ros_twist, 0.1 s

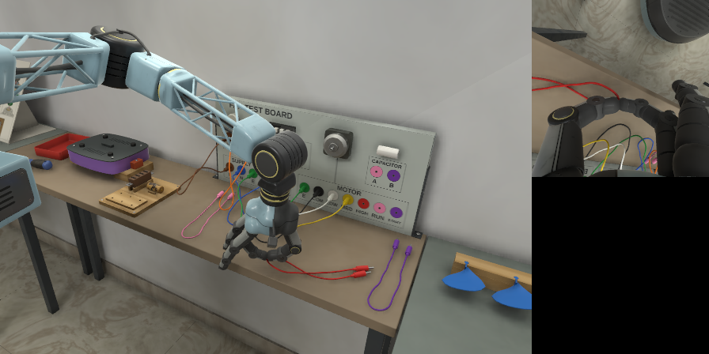R 494 -363 35, 10 11 -99, -29 95 8, 0, tips 0 -13 158, 30 94 177, 0 5 162, -30 94 176. Camera -171 -590 601, 84 29 -45, 34 -94 2

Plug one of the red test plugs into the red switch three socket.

twist: {linear: {x: -0.020, y: 0.041, z: -0.076}, angular: {x: 0.00, y: 0.00, z: 0.00}}
gripper: {position: 0.000}
thumb: {thumb_x: 0.000, thumb_y: 0.000, thumb_z: 0.000}
index: {index_x: 0.000, index_y: 0.000, index_z: 0.000}
middle: {middle_x: 0.000, middle_y: 0.000, middle_z: 0.000}
ring: {ring_x: 0.000, ring_y: 0.000, ring_z: 0.000}
